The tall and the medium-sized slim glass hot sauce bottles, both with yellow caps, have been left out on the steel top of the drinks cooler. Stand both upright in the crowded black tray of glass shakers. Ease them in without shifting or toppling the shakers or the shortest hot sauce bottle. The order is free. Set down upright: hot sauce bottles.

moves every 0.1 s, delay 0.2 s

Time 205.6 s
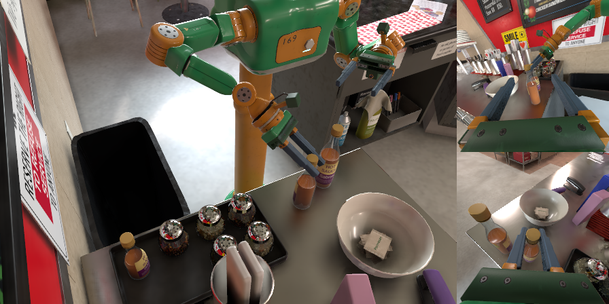C547 R548654379570557458448500414025e463602425 L576637432439507421422512561080e598665516

hold
hold
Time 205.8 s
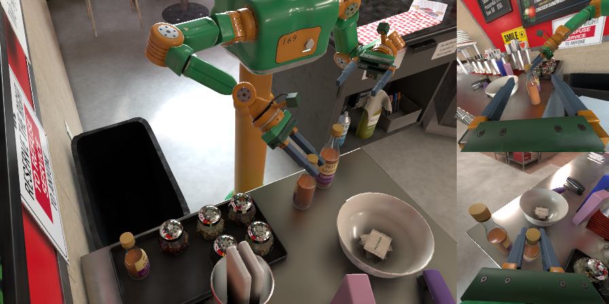C547 R548654379570557458448500414025e463602425 L576637432439507421422512561080e598665516

R500501501
hold
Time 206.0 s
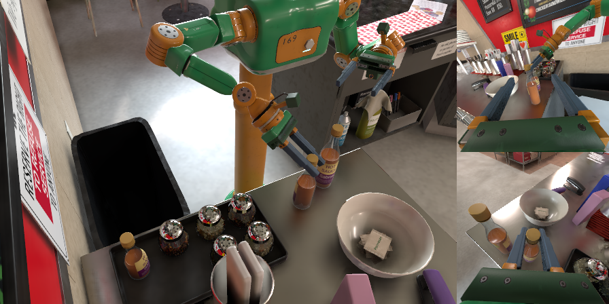C547 R548654379570557458448500414025e463602425 L576637432439507421422512561080e598665515

hold
hold
